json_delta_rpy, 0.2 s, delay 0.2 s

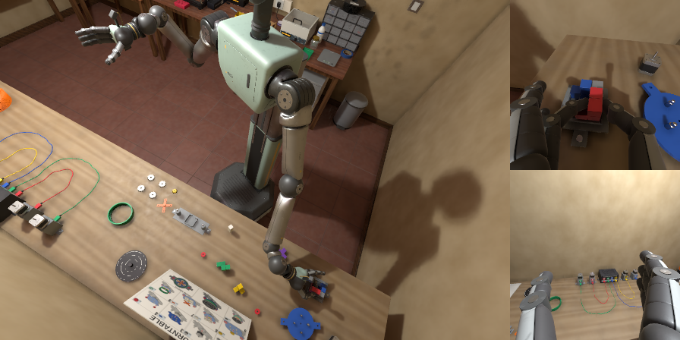R 512 -396 577, 98 19 -7, 20 -97 14, 126, tips 0 -75 145, 23 74 147, 0 74 147, -23 74 147. L 283 795 47, -38 78 -49, 90 43 -1, 14, tips 0 17 144, 23 -79 145, 0 -14 146, -23 -79 145. Base. Camera 623 587 1153, -40 -33 -86, -77 63 12

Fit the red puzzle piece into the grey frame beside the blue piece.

{"right": {"position": {"x": -0.3, "y": 0.2, "z": 0.2}}, "left": {"position": {"x": 0.3, "y": 0.5, "z": -1.4}, "grip": 0.00}}
